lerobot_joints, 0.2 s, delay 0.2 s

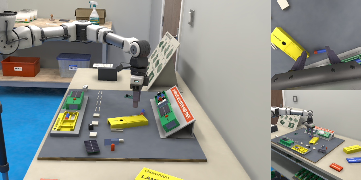R joints -42 93 94 93 86 86 140, 781 -40 892, -1 0 -100, 19 98 0, 61. Torso joints 641. Base. Camera 695 -1172 1346, 6 94 -33, 100 -5 5
{"j1.pos": -42.4, "j2.pos": 93.2, "j3.pos": 93.9, "j4.pos": 93.5, "j5.pos": 86.5, "j6.pos": 86.3, "j7.pos": 140.3, "grip.pos": 55, "t1.pos": 640.9, "forward.pos": 0.0, "left.pos": 0.0, "turn_left.pos": 0.0}

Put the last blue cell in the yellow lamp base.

{"j1.pos": -40.3, "j2.pos": 91.4, "j3.pos": 95.7, "j4.pos": 87.8, "j5.pos": 88.3, "j6.pos": 84.6, "j7.pos": 144.3, "grip.pos": 55, "t1.pos": 640.9, "forward.pos": 0.0, "left.pos": 0.0, "turn_left.pos": 0.0}
